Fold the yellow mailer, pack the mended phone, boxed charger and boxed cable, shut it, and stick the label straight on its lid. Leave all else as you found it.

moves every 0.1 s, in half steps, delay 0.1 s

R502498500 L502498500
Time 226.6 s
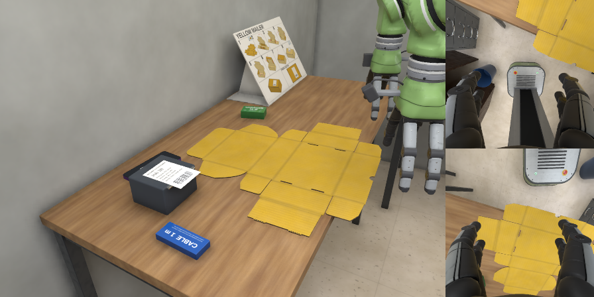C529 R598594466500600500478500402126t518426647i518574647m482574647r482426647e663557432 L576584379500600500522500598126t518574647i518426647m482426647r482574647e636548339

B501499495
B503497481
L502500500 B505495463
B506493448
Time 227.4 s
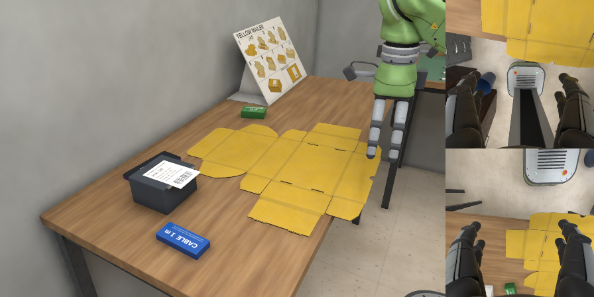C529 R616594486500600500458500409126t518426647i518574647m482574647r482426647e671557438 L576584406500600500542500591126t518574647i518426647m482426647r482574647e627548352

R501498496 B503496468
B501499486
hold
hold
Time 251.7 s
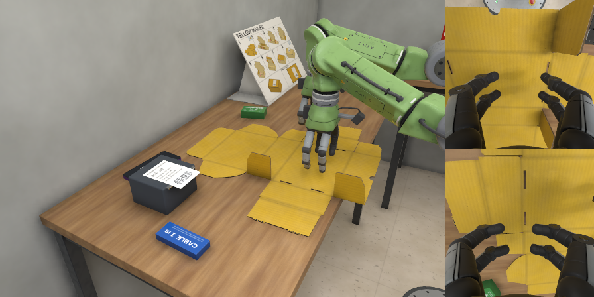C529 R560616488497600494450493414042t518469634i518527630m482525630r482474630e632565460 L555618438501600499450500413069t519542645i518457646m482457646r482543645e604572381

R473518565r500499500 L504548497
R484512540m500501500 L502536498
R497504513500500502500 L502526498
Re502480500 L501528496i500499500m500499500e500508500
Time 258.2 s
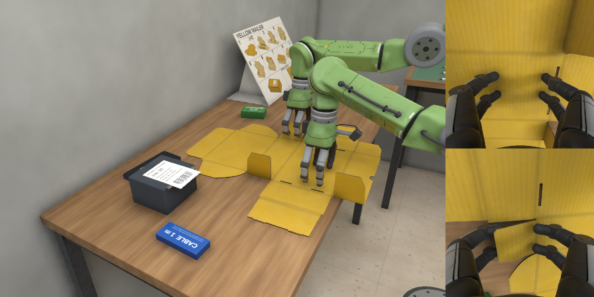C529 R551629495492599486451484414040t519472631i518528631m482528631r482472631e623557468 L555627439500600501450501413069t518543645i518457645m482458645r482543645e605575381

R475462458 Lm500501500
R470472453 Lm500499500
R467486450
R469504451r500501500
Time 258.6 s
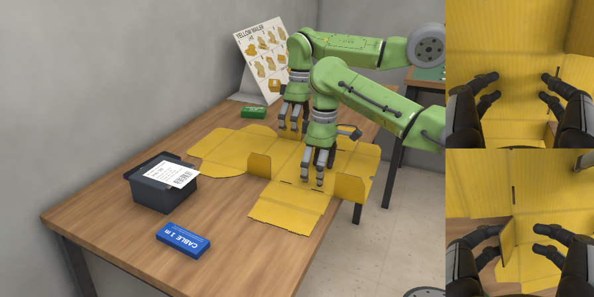C529 R546621487490598484451481415040t519471631i518528631m482528631r482471631e621556465 L555627439500600501450500413069t518543645i518457645m482458645r482543645e605575381

R472520455 Li500489501
R478530466t500501499 Lm500499500
R484534475t500502499
R488532484t500501500 Li500489501r500501502
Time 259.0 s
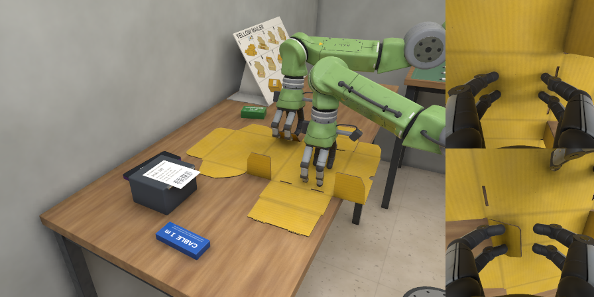C529 R541624477491598484451481415040t519472631i518528631m482528631r482472631e618555461 L555627439499600501450500413070t518543646i518457645m482458645r482543645e605575381

R492530491
R495518495 Lt500501499m500498500
R498502498
R501470504t500499500
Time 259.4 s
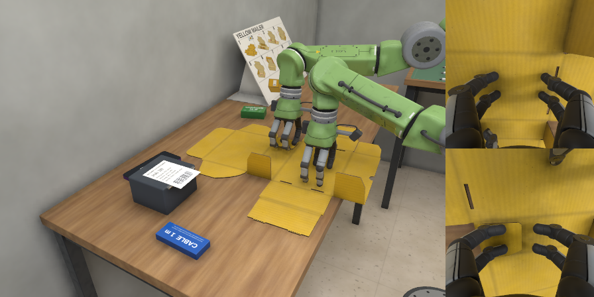C529 R539628474491598484451481415039t519473631i518528631m482528631r482472630e616555460 L555627439499600501450500413070t518543645i518457645m482458645r482542645e605575381

R504434511
R508416517 Lt500500501i500489502m500499501
R514418519 Lr500502502
R542444526503500495500
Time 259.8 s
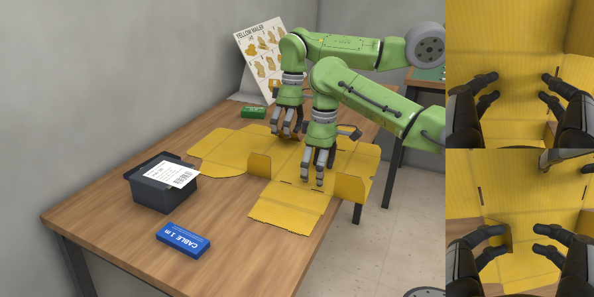C529 R540617476490598484451481415040t519472631i518528631m482528631r482472631e618555460 L555627439499600501450500413071t518544645i518457645m482457645r482542645e605575381

R574478529507500492500
R589498526509500492500
R592504521509500494500 Lt500499500
R594512509505500495500 Lr500503502
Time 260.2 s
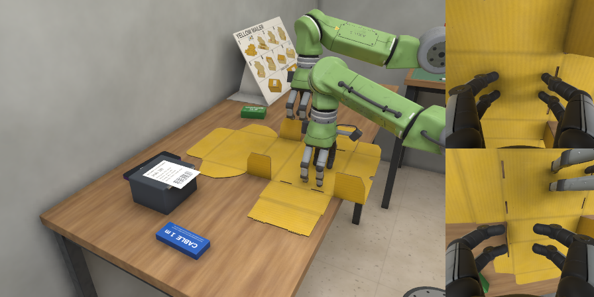C529 R554609481493599488451486414040t519472631i518528631m482528631r482472631e628559460 L555627439500600501450501413070t518543646i518457645m482457646r482542645e605575381

R593518497503500495500
R591524487 Li500488501
R590526483 Lm500499500
R592528483501500496500
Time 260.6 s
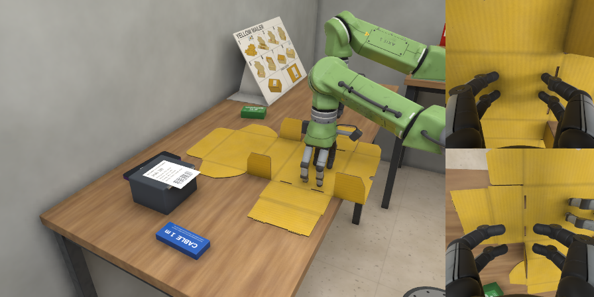C529 R574612481494599491451490414040t519472631i518528631m482528631r482472631e645567454 L555627439500600501450501413070t518543646i518457645m482457646r482543645e605575381

R590528481 Lt500499499
R588528481
R580526483
R551518489 Lt500501501
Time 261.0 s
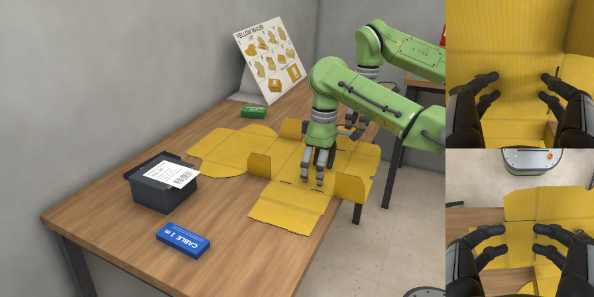C529 R594617477495600492450491414040t519472631i518528631m482528631r482472631e663573447 L555627439500600501450501413069t518542645i518457645m482457646r482543645e605575381

R518508496 Lt500501501r500504502
R502504500
hold
hold
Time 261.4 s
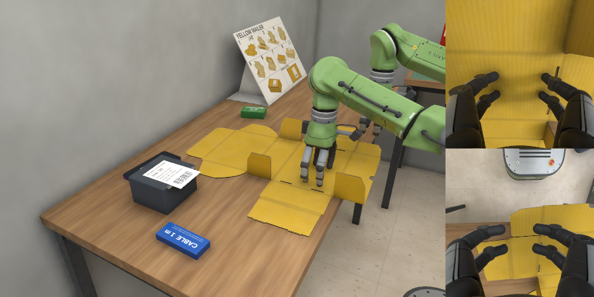C529 R601619475495600492450491414040t519472631i518528631m482528631r482472631e669574443 L555627439500600501450501413070t518543646i518457645m482457645r482543645e605575381

hold
R495526505e504494497 Lm500500499e503508495
R495550505502498500500
R496554503
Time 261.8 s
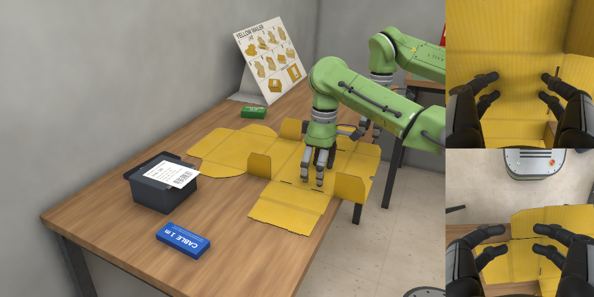C529 R601623475496600492451491414040t519472631i518528631m482528631r482472631e669573443 L555627439500600501450501413070t518543646i518457645m482457645r482543645e605575381

R496544501500500500500 Lt500500499i500487500
R495532497 Lm500500501
R493518495 Lr500505502
R493508495
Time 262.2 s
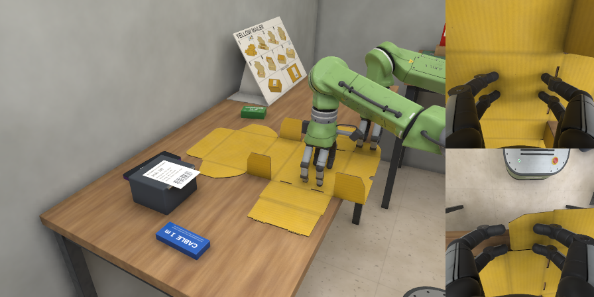C529 R601631475496600492451491413040t519472631i518528631m482528631r482472631e670575443 L555627439499600501450500413070t518543645i518457645m482457645r482543645e605575381

R492504491 Lt500500501
R492504489 Li500488501
R492504491 Li500489501
Rt500501500r500501500
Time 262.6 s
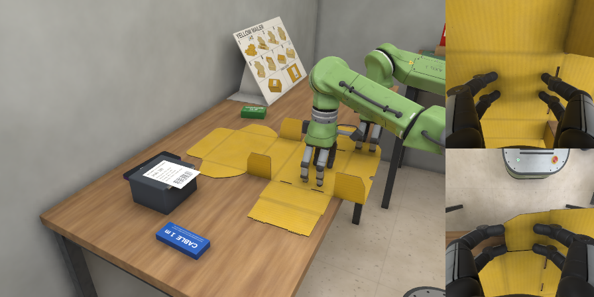C529 R600631473496600493451492413042t519470631i518528631m482528631r482471631e670576443 L555627439499600501450500413072t518543645i518455645m482457645r482543645e605575381

R495502495t500503500 Li500490501
R495494495502500498500r500503500
R495486495507500494500
R492478491512500491500t500505499r500504499 Li500491502
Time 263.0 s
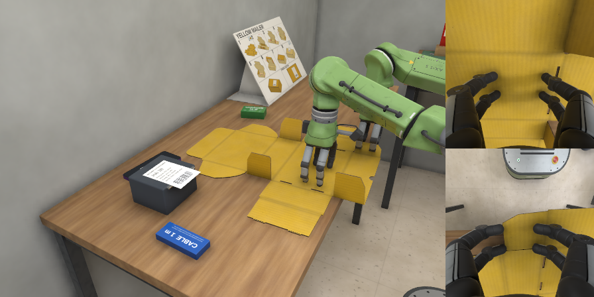C529 R600630473497600495451494413043t519469632i518528631m482528631r482470631e670576443 L555627439499600501450500413072t518543646i518455645m482458645r482543645e605575381

R489474488516500490500 Lr500504502
R487474484520500488500t500506498 Lt500499499m500499500
R486476481521500485500t500507497r500505498 Li500491502
R483478477522500487500t500508497r500506498 Lm500498500
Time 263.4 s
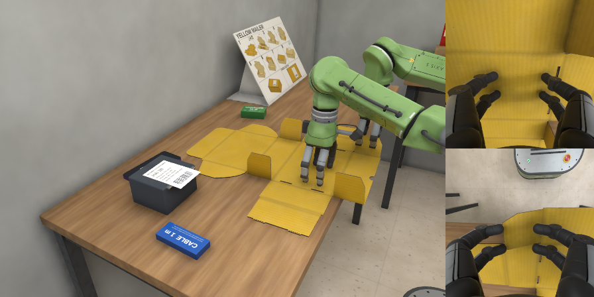C529 R599624472505600508451510413043t519469632i518528631m482528631r482470631e668574442 L555627439499600501450500413071t518543645i518456645m482458645r482544645e605575381

R482482473520500488500 Lm500499500
R482486473516500488500t500508497r500506498 Li500491501r500502501
R483492479509500492500t500509497 Lt500501501
R498502502494500501500r500507499
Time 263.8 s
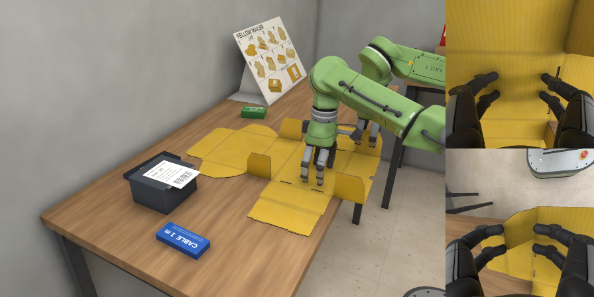C529 R597619468513597523452526416042t519470631i518528631m482528631r482471630e663571441 L555627439499600501450500413070t518542645i518456645m482457645r482544645e605575381

R512510526482500510500t500509498 Li500492501
R518524535474500514500 Lm500501500
R515530534474500514500r500500501 Lm500501500
R508522521484500510500t499501500r500496501 Li500494502
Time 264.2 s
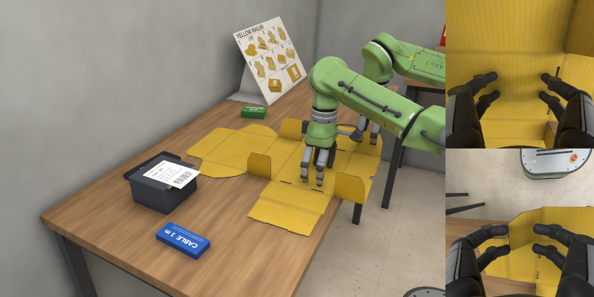C529 R599622472506599510451511413034t519477629i518528631m482528631r482477629e666572442 L555627439500600501450501413072t518543645i518455645m482456645r482543645e605575381

R502510508t500497501
R498504502498502500500t500494502
R498502500 Lr500502502
R498502500500500500500r500499500 Li500495501
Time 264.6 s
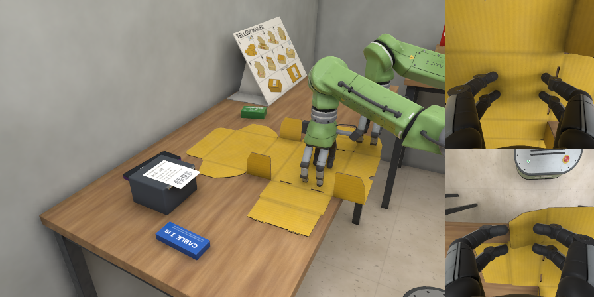C529 R600624474503600504451505413037t518474630i518528631m482528631r482473630e668573443 L555627439500600501450501413072t518543645i518455645m482457645r482543645e604575381

hold
Rt500499500
R496504503498500500500 Lt500500499
R499516504489500504500 Li500496501
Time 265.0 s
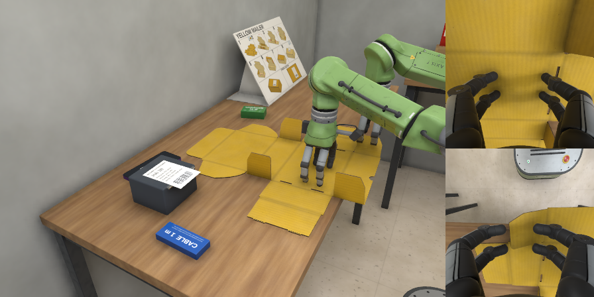C529 R600624474502600504451505413039t518472631i518528631m482528631r482472630e668574442 L555627439500600501450500413072t518543646i518456645m482457645r482544645e605575381

R499528506480500510500 Li500496502
R496528501478500513500
R490522492482500512500 Lt500500501
R486512482489500506500 Li500497502r500501502
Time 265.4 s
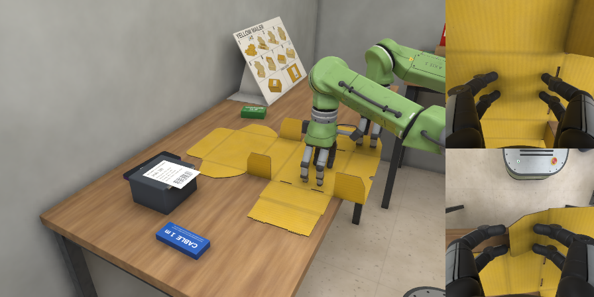C529 R600629474495599491451490413040t518472631i518528631m482528631r482472630e669575443 L555627439499600501450501413071t518543645i518456645m482457645r482544645e605575381

R485500479495500503500
R482486475
R482472471498500500500
R478464466
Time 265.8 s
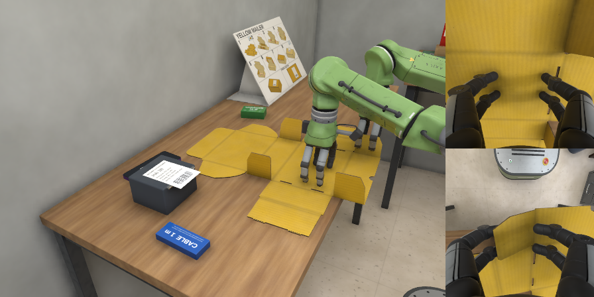C529 R597628468493599487451485414040t518472631i518528631m482528631r482472630e669576443 L555627439500600501450501413071t518543646i518456645m482457645r482544645e605575381

R473462461 Lr500500502
R470472453
R467486450 Li500498501
R467504452
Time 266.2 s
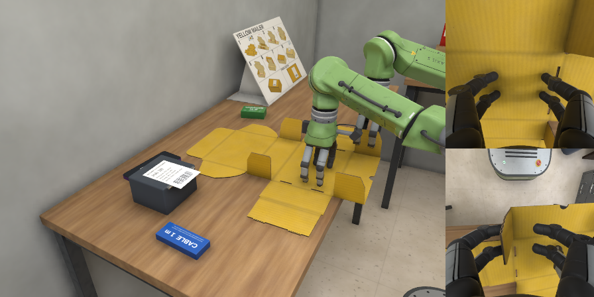C529 R592621459493599487451485414040t518472631i518528631m482528631r482472630e667574443 L555627439500600501450500413071t518543646i518456645m482457645r482544645e605575381

R470518455r500501500 Lt500500499
R476528464t500501500 Li500498502
R482534475 Lr500499502
R488534484 Li500499502
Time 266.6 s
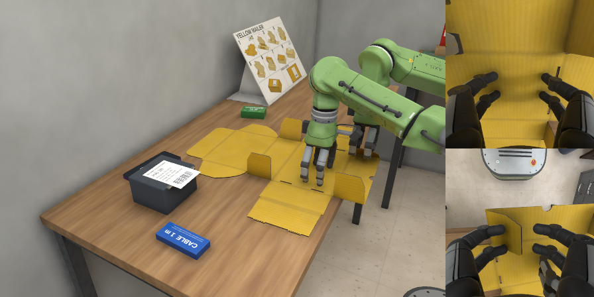C529 R587624450493599487451485414040t518472631i518528631m482528631r482472630e664575442 L555627439499600501450500413071t518543645i518456645m482457645r482544645e605575381

R492528489 Lt500500501
R495518495
R496502499
R499468504r500500501 Li500500502
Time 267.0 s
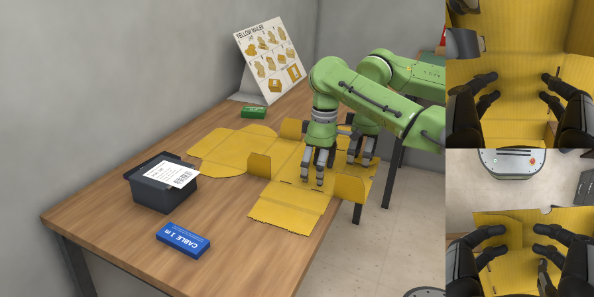C529 R586629448493599487451485414039t518472631i518528631m482528631r482472630e664577442 L555627439499600501450500413071t518543645i518456645m482457645r482544645e605575381

R502434510
R505414515
R507416525 Lr500498502
R508444556504500497500
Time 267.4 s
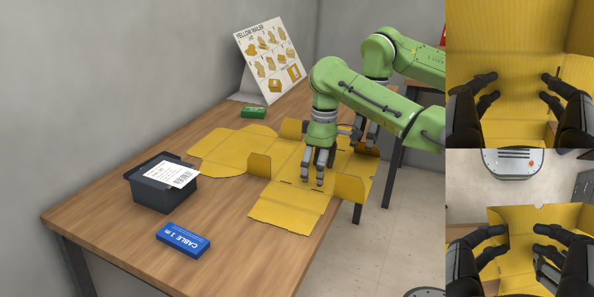C529 R587614450492599487451485414039t518472631i518528631m482528631r482472631e664574442 L555627439499600501450500413071t518543646i518456645m482457645r482544645e605575381

R508476588507500494500
R506500605505500495500 Lt500500499i500501501
R503510610505500495500
R500520608
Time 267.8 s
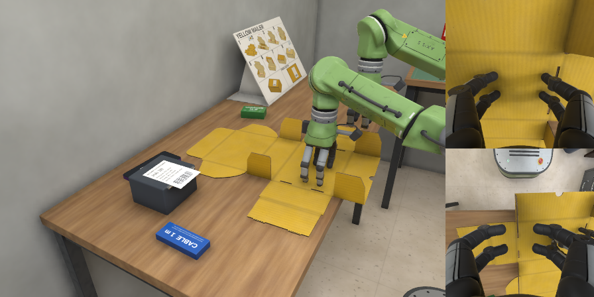C529 R589610469494599490451488414039t518472631i518528631m482528631r482472631e660569446 L555627439499600501450500413071t518543645i518456645m482457645r482544645e605575381

R497526605
R497528603504500499500 Lt500500501i500502502
R495530603
R495530603 Lr500497502
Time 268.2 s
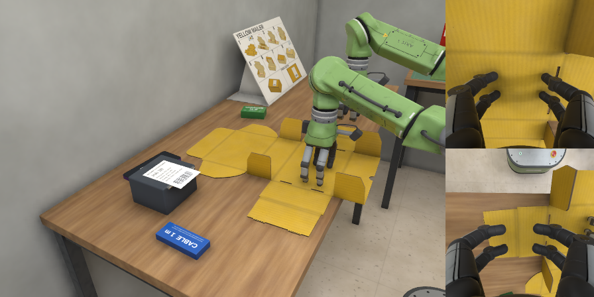C529 R589615492496600491451490413039t518472631i518528631m482528631r482472631e654568454 L555627439499600501450500413071t518543645i518456645m482457645r482544645e605575381

R497528595
R498518560 Li500502502
R497508525
hold
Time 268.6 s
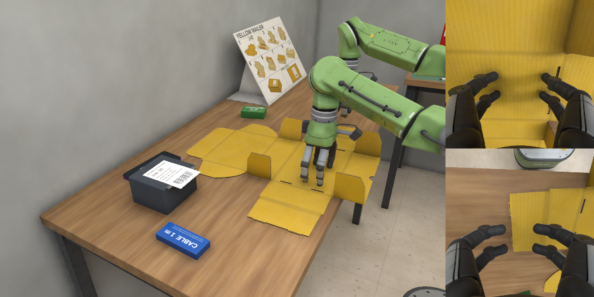C529 R589619508496600491451490413039t518472631i518528631m482528631r482472631e649567463 L555627439499600501450500413071t518543646i518457645m482457645r482544645e605575381

Li500502501
R496502499502500500500 Lr500496501
hold
R498506500
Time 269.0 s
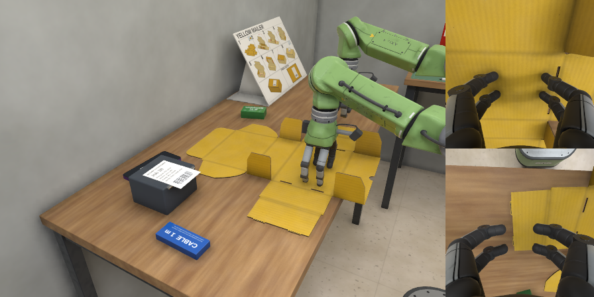C529 R589619508496600493451491413039t518472631i518528631m482528631r482472631e649567463 L555627439499600501450500413071t518543646i518456645m482457645r482544645e605575381

R498526498 Lr500495501
R495548497 Li500503501
R493552497
R495544497 Li500504502r500495502
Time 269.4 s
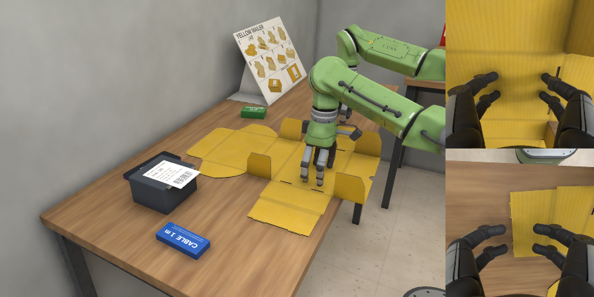C529 R588626508496600492451491413039t518472631i518528631m482528631r482472631e649569463 L555627439499600501450500413071t518543646i518456645m482457645r482544645e605575381

R495528497
R495516495 Lt500500499
R494508491 Lm500499500
R492504489 Lr500494501
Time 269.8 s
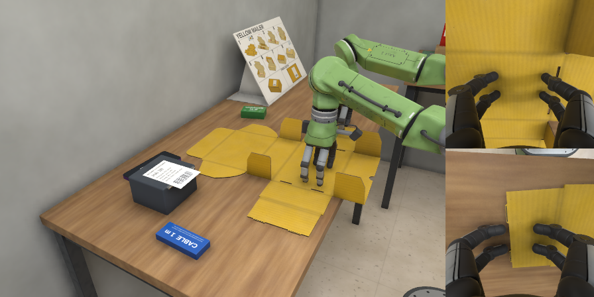C529 R588631507496600493451492413039t518472631i518528631m482528631r482472631e649570462 L555627439499600501450500413071t518543645i518456645m482457645r482544645e605575381

R491504488
R491504488
R492502491 Lt500500501r500493502
R494500493
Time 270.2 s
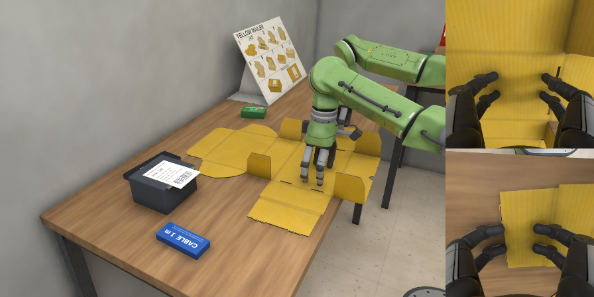C529 R587631505496600493451492413042t518470631i518528631m482528631r482470631e649571461 L555627439500600501450501413070t518543645i518457645m482457645r482544645e605575381

R494494493502500498500r500502499
R494486493507500494500t500503499r500503499
R492476491512502491500t500504499e496488489 Lr500492501e505508495
R489470486516502488500t500505498
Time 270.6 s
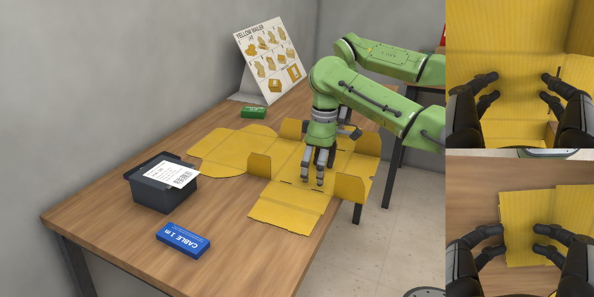C529 R587629505498600497451497413043t518469632i518528631m482528631r482470631e649570461 L555627439499600501450500413070t518543646i518457645m482457645r482545645e605575381

R488470480520500488500t500506498r500504499 Li500504501r500491501
R485474477524500487500t500507497r500505498
R482478475521500485500
R482480473520500488500t500508497r500506498 Lr500491501
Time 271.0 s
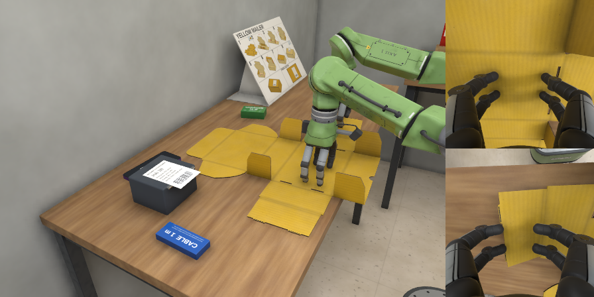C529 R585622502507599513451515414043t518469632i518528631m482528631r482470631e647568457 L555627439499600501450500413070t518543646i518457645m482457645r482544645e605576381

R482486471516500490500 Lr500490501
R484490475509500492500t500509497r500506498 Lm500501500
R498498502494500501500 Li500505502
R515506532481500508500r500505499 Lt500501499r500490501
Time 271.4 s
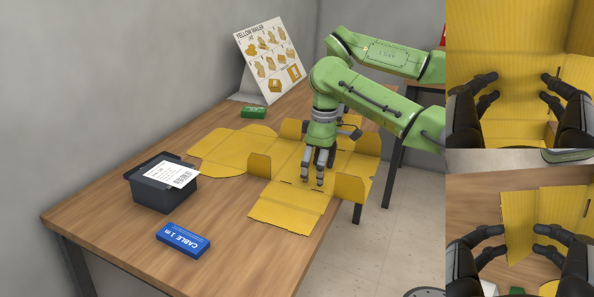C529 R583618499513597523452526416041t518471630i518528631m482528631r482472630e644567453 L555627439499600501450500413070t518542646i518456645m482457645r482544645e605576381

R521520541476500513500r500502501
R518526535477500515500t500498501r500498501
R511522522484500510500t500495502r500497501
Rt500495502r500497501 Li500507501
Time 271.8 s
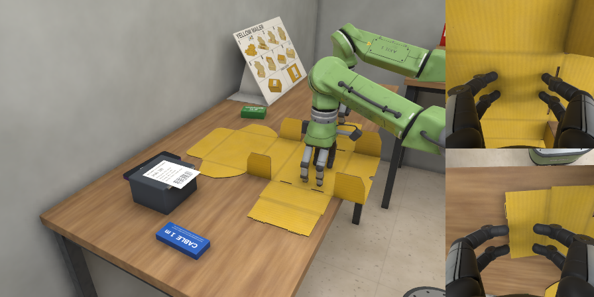C529 R587622506504600506451507413036t518476629i518528631m482528631r482475630e648568458 L555627439500600501450501413072t518544645i518455645m482457645r482543645e604576381

R498504502498500500500 Lt500499500
hold
hold
Lt500500501i500508502r500490502
R498504500498500500500t500498500i500502500m500502500r500498500
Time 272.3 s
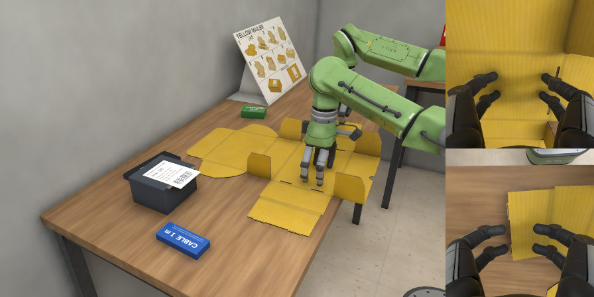C529 R588623506503600505451505413039t518473630i518528631m482528631r482473631e648568459 L555627439500600501450500413071t518543645i518456645m482457645r482543645e605576381

R498518502489500506500r500497500
R499532504478500513500t500498500 Li500508501
R498534502475500516500r500499500
R496526499476500513500
